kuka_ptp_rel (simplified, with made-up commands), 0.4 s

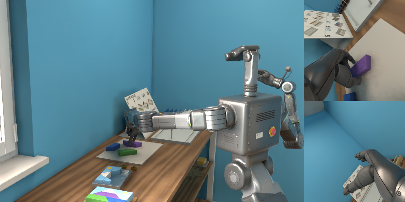R joints -1 43 75 135 -85 63 -106, 284 -400 460, 63 77 8, 73 -62 28, 96, tips 15 -12 123, 21 106 124, 4 106 125, -13 107 122, -28 104 102. L joints 80 26 -86 50 96 -45 -43, 684 178 39, 20 14 -97, -55 83 0, 30, tips 15 -16 124, 15 -78 125, 7 -44 74, -10 -40 66, -21 -40 59. Torso joints 298. Base. Camera -971 1384 736, 76 -62 -21, -63 -78 2

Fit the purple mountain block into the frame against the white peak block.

L: PTP_REL {A1 -0.06, A2 0.01, A3 -0.07, A4 0.18, A5 -0.13, A6 0.12, A7 0.21}
L: GRIP(22.7)
L: SET_thumb({thumb_x -0.1, thumb_y -5.2, thumb_z 0.0})
L: SET_index({index_x -0.1, index_y 5.4, index_z 0.2})
